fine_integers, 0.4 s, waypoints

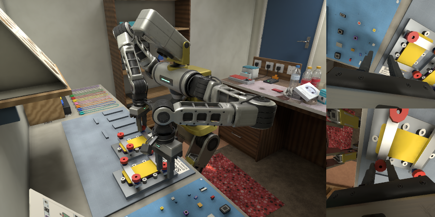R 274 27 927, 0 0 -100, 89 46 0, 29. L 373 385 965, 1 0 -100, 17 -99 0, 41. Base. Camera 648 832 1425, -48 -77 -42, -84 54 -3
27410,2656,92672,-16254,-26842,-18,2901,37331,38521,96543,-31287,-2658,-98,4091,0,0,0

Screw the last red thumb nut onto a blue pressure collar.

27411,2659,92672,-5620,-30873,5,4309,37355,38519,96535,-31287,-2659,-96,4091,-5,1,-3
